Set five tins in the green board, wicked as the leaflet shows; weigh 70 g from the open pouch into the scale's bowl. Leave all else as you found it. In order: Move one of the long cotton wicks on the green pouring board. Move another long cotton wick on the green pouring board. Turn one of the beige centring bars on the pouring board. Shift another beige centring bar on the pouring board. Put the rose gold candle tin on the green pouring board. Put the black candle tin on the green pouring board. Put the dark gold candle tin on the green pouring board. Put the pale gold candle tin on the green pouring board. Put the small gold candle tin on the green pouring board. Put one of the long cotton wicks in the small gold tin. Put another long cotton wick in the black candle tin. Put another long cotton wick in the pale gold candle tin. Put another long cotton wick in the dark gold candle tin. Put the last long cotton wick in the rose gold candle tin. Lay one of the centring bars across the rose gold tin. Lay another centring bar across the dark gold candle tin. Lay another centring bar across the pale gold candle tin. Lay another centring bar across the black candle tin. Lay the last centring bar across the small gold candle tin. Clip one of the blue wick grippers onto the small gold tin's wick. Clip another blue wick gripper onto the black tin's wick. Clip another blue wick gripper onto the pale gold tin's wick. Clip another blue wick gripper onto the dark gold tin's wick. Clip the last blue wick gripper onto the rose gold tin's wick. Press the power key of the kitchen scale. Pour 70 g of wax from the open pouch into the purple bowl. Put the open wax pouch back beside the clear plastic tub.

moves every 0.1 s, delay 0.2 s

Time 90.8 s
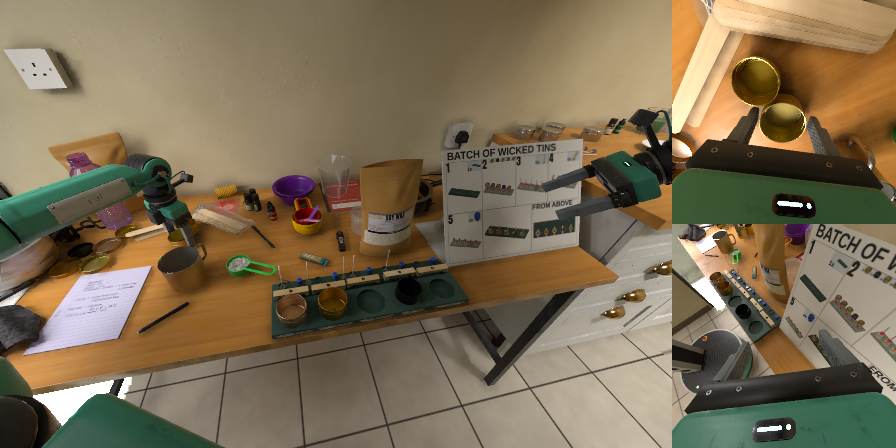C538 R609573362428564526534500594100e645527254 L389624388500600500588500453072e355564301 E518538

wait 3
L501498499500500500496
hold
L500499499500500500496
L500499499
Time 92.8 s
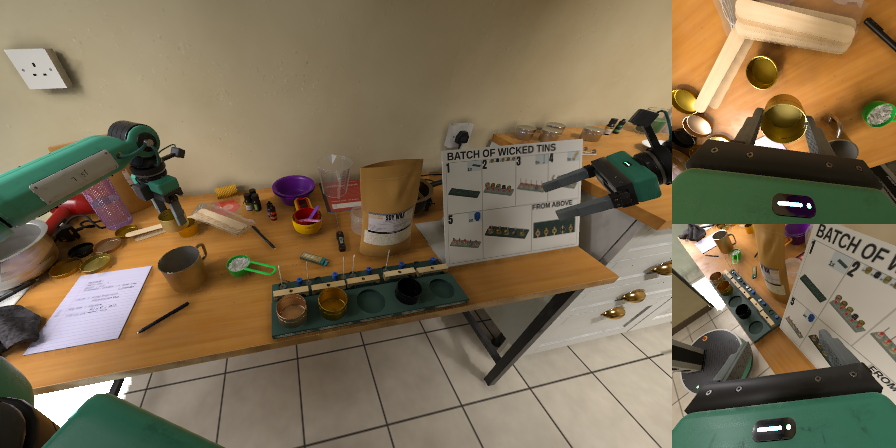C538 R609573362428564526534500594100e645527254 L391603387500600500588500453060e356562302 E518538

L552500479e506498511
L553501479
L553501479
L553502479
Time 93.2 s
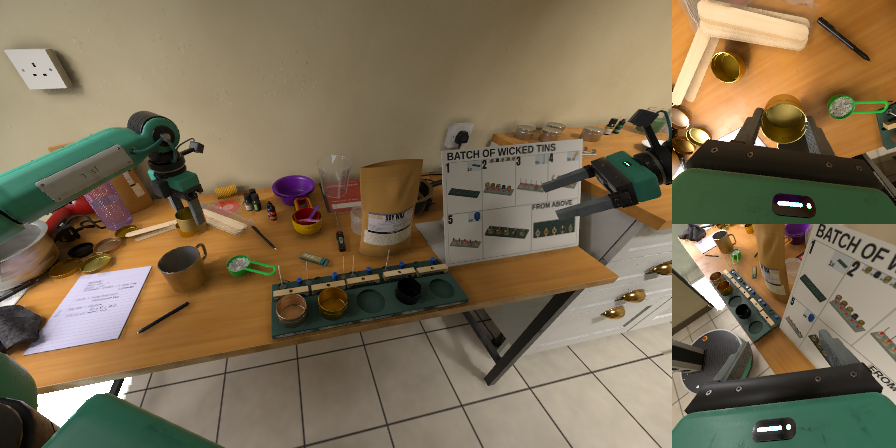C538 R609573362428564526534500594100e645527254 L413600378500600500588500453060e358561306 E518538

L553501480
L552500480e518500524
L552498479e520498525
L551497479e523498526
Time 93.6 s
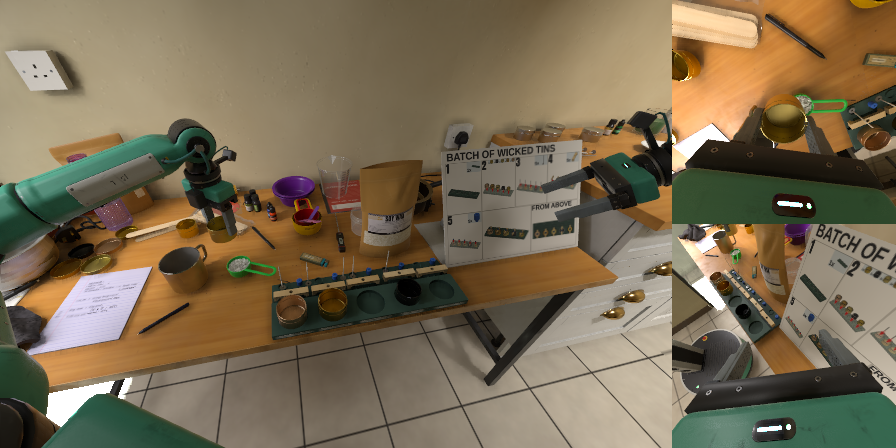C538 R609574362428564526534500594100e645528254 L432601371500600500588500453060e362562312 E518538

L551498479
L552499480
L554500482
L553500482
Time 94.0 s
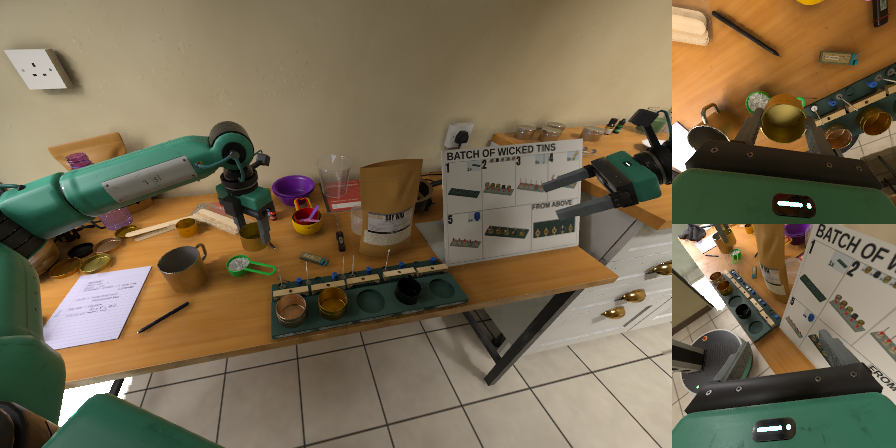C538 R609573362428564526534500594100e645527254 L457599362500600500588500453060e375561326 E518538

L552500480
L550500479e541498526
L549500479e542497523
L549499480e545499522
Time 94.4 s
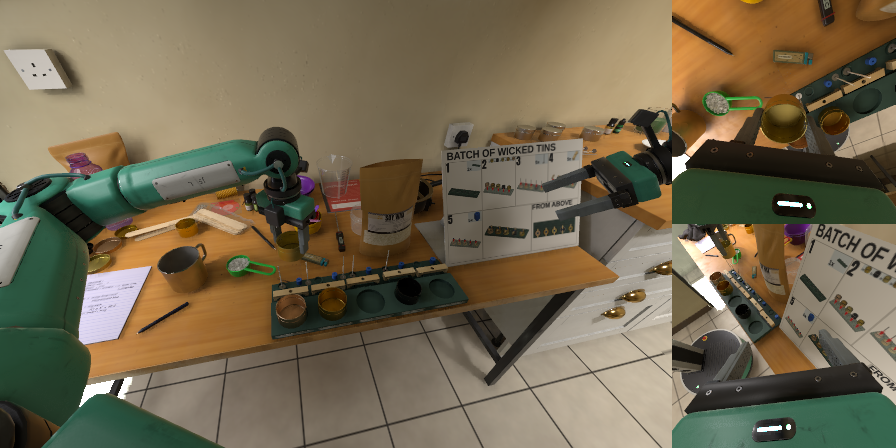C538 R609573362428564526534500594100e645527254 L477600355500600500588500453060e388562335 E518538

L551498480e549498520
L552498480
L551498480
L543509482
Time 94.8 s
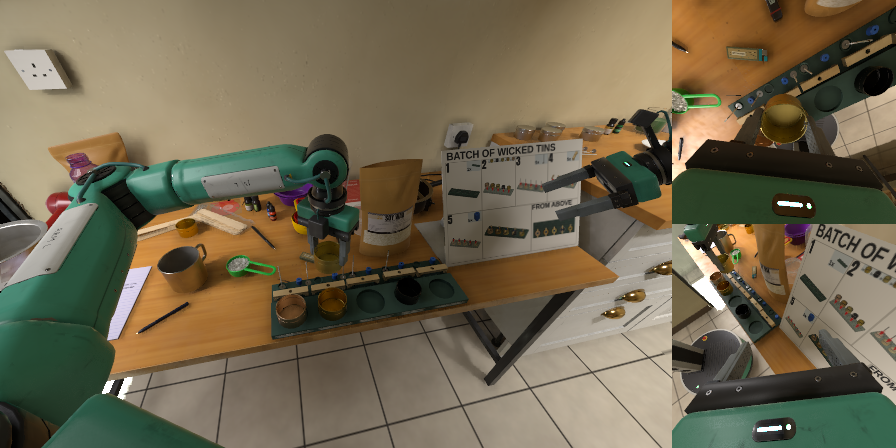C538 R609573362428564526534500594100e645527254 L501600346500600500588500453060e412560347 E518538

L532527486
L519539491
L507539496
L500527499
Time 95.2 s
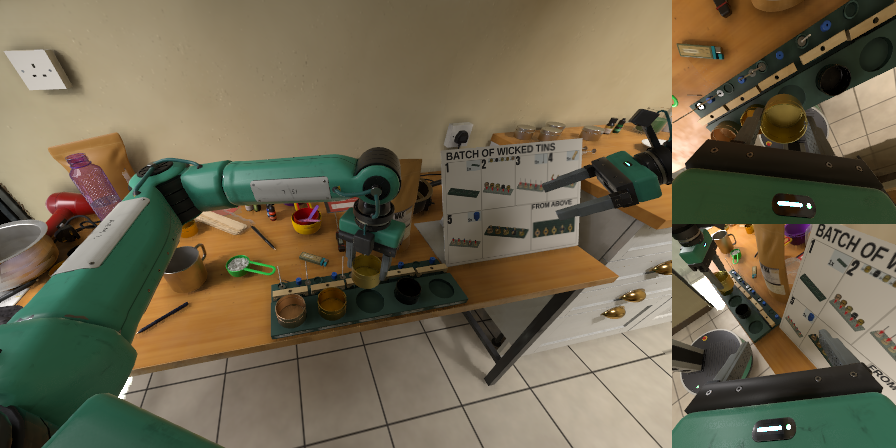C538 R609573362428564526534500594100e645527254 L518607339499600500588500453060e427564350 E518538

L498512499
L499502500
hold
hold
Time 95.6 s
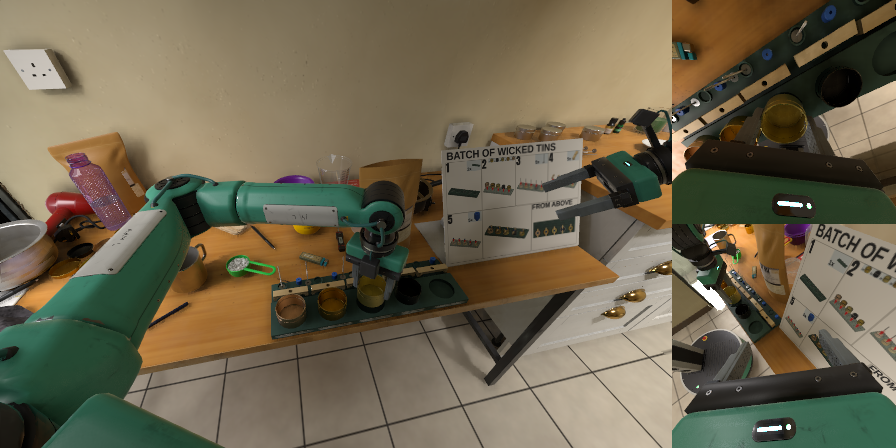C538 R609573362428564526534500594100e645527254 L519617339500600500588500453060e427568350 E518538

L499499499
hold
L497499499
hold
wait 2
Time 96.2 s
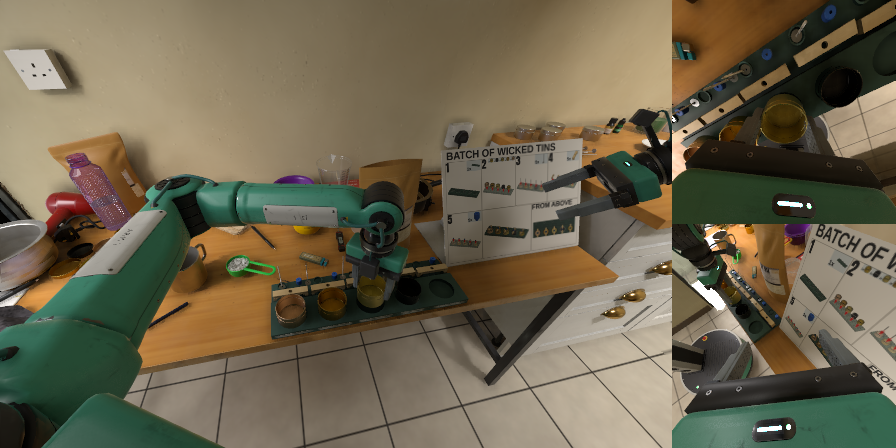C538 R609573362428564526534500594100e645527254 L518617339500600500588500453060e426569350 E518538

L500501497
L501504496
L500506496
L499507497
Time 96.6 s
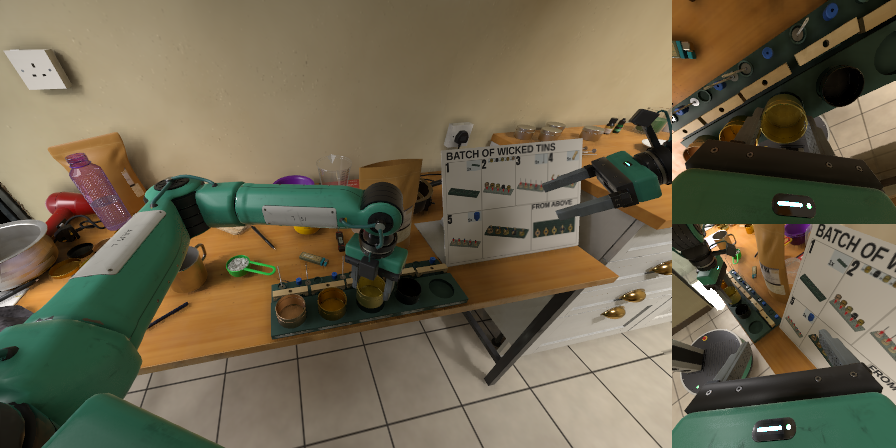C538 R609573362428564526534500594100e645527254 L519618338500600500588500453060e427569350 E518538

L498508498
L498508499
L498506500
L499505499
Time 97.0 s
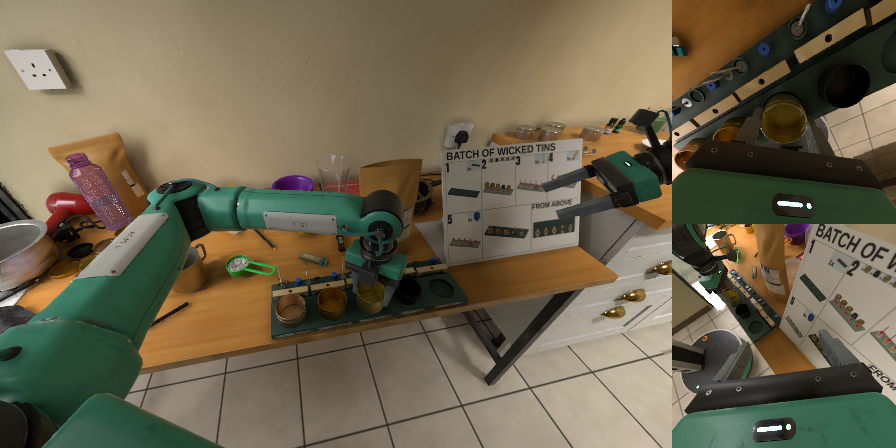C538 R609573362428564526534500594100e645527254 L519621338500600500588500453060e426571349 E518538

L499502498
hold
hold
L499500499500500500514
L499500499500500500510
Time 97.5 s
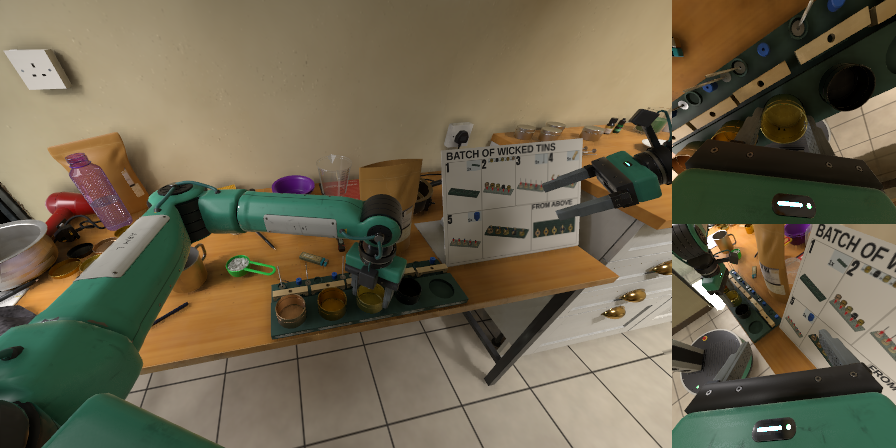C538 R609573362428564526534500594100e645527254 L518622338500600500588500453060e426572349 E518538

hold
L499499499
L499492499
L499480498
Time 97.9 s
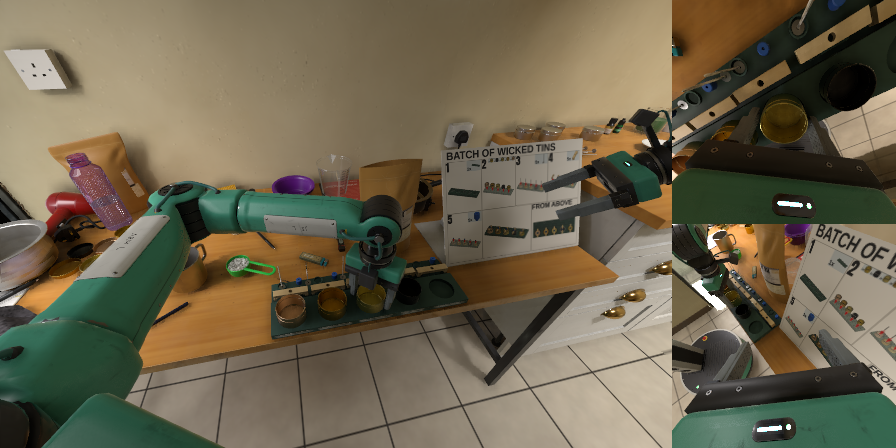C538 R609573362428564526534500594100e645527254 L518622338500600500588500453070e426572349 E518538

L497469499
L495461502
L485465508
L468477516
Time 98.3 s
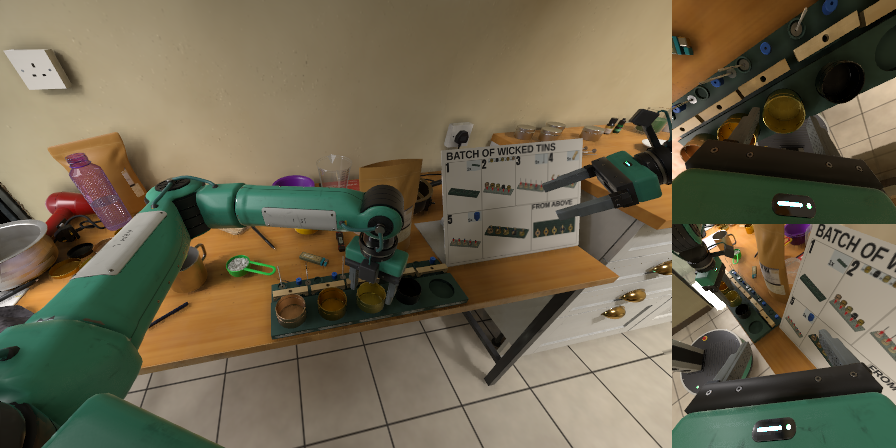C538 R609573362428564526534500594100e645527254 L518613337500600500588500453070e426566350 E518538

L456490522
L452496526e452497487
L452500525e455497485
L451500523
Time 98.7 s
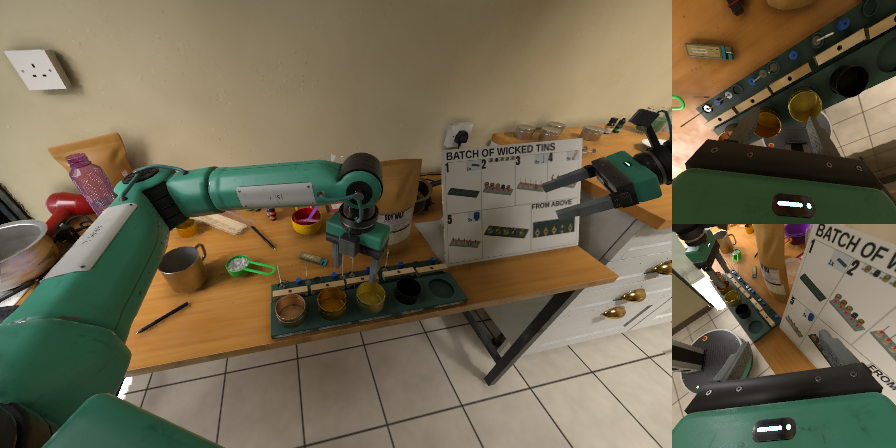C538 R609573362428564526534500594100e645527254 L507605344500600500588500453070e415563347 E518538

L449500522
L449498522
L450498522
L451498521
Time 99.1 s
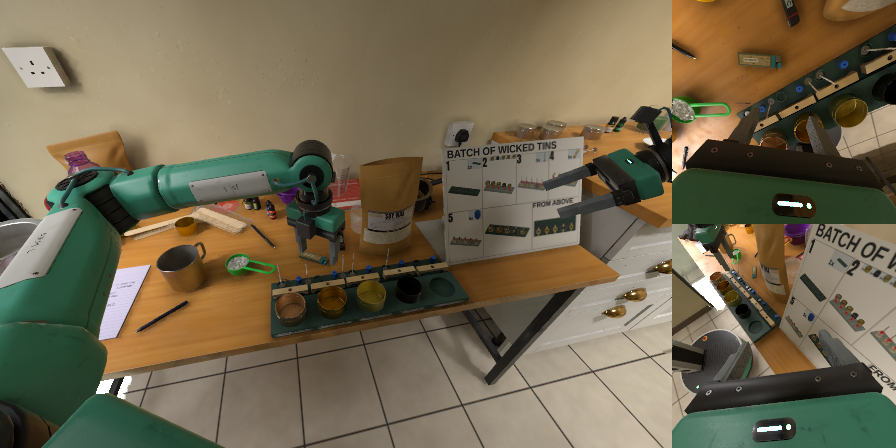C538 R609572362428564526534500594100e645527254 L486604354500600500588500453070e395562340 E518538

L451499522
L451499523e472497478
L451499523
L451499521
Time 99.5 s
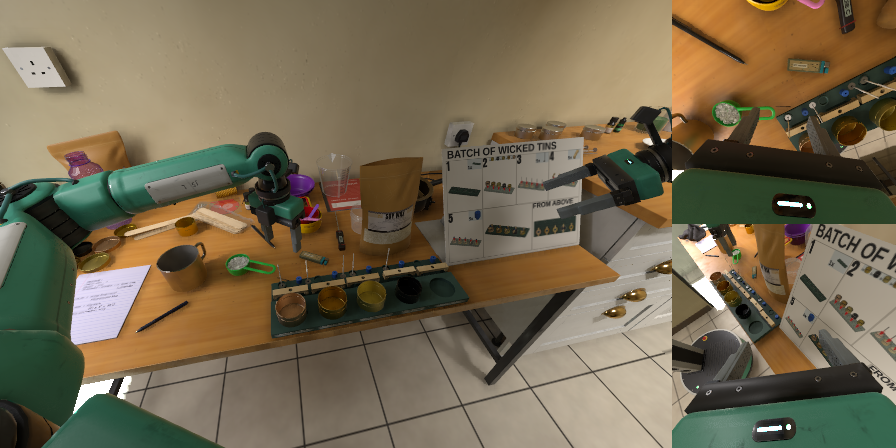C538 R609572362428564526534500594100e645527254 L463604365500600500588500453070e377562327 E518538

L451500521
L449499523
L450499523
L450499524
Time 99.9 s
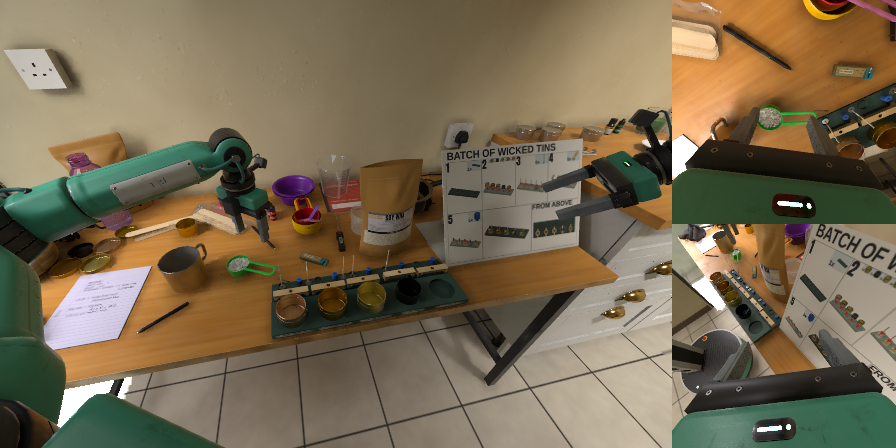C538 R609573362428564526534500594100e645527254 L442605374500600500588499453070e367563318 E518538

L451500524
L451501523
L451500521e493497492
L452499521e496496495
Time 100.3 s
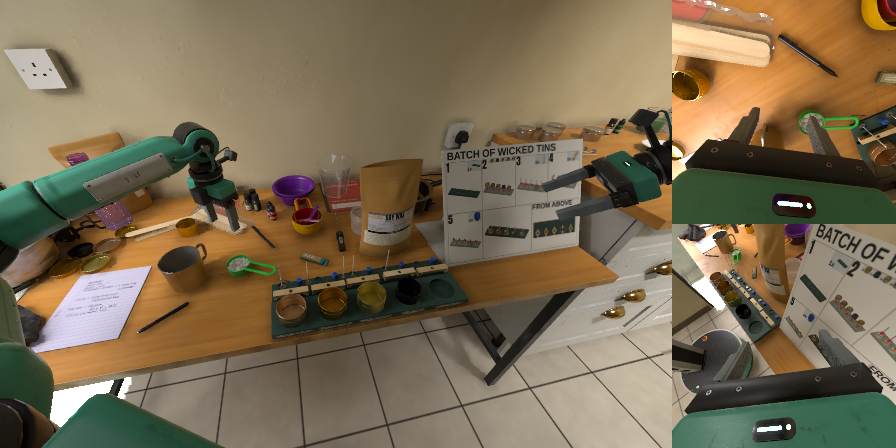C538 R609573362428564526534500594100e645527254 L421605385500600500588499453070e362563312 E518538

L453498522
L455499523
L457502522
L461507520
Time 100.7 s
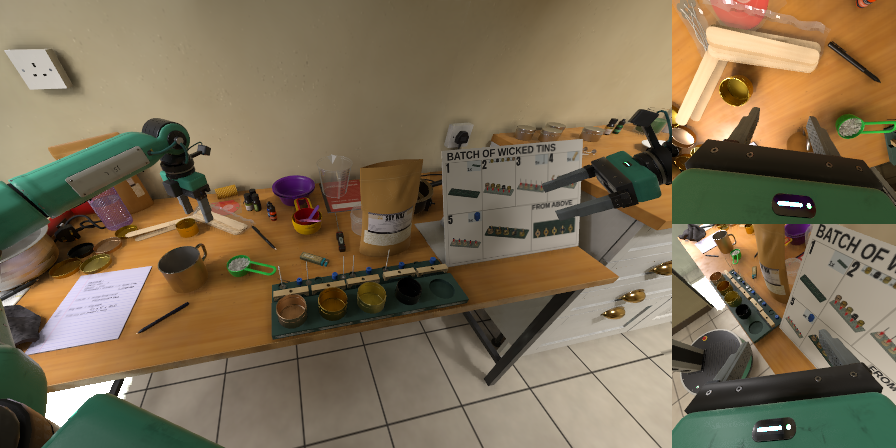C538 R609573362428564526534500594100e645527254 L400605394501600500588499453070e361562310 E518538

L470516514
L483525508
L494524503
hold
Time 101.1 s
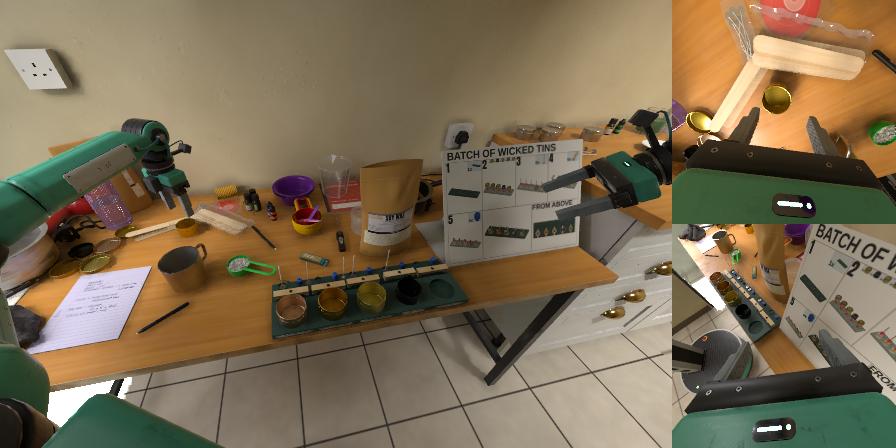C538 R609573362428564526534500594100e645527254 L386611402501600500588499453070e362564312 E518538

L501501498
hold
hold
hold
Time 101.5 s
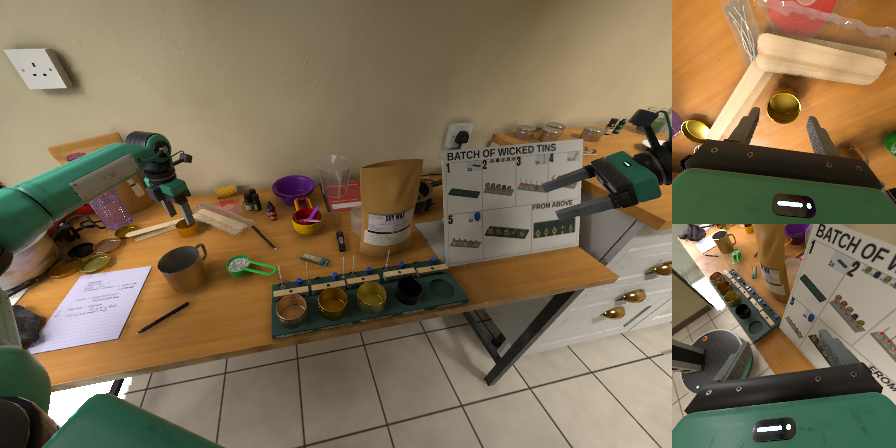C538 R609573362428564526534500594100e645527254 L385615402500600500588500453070e362564311 E518538

L501499500
L502499500
hold
hold
L501498499
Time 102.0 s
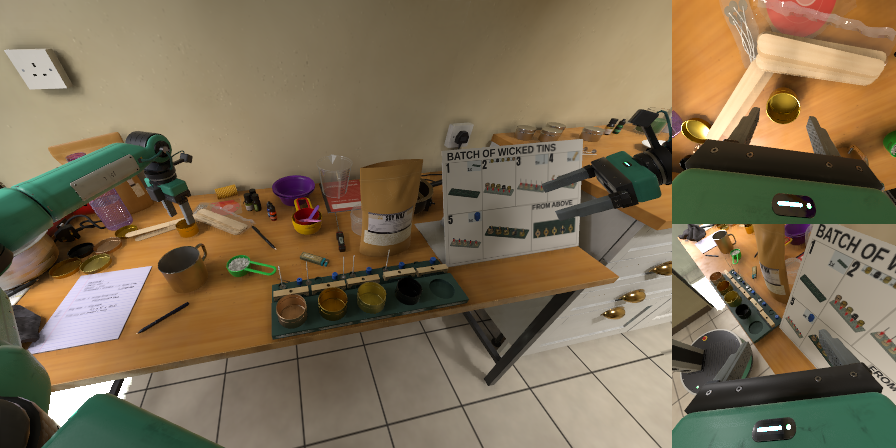C538 R609573362428564526534500594100e645527254 L385616402500600500588500453070e362564312 E518538

hold
L501499499500500500496
L500501500
L499504501500500500497
L500510500
L501515499
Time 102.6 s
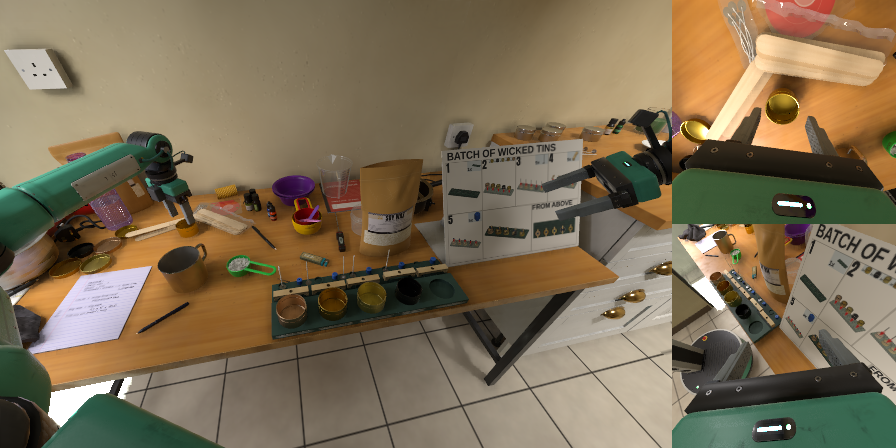C538 R609573362428564526534500594100e645527254 L385616403500600500588500453066e363565312 E518538

L501517499
L501515499
L501510499
L500505500
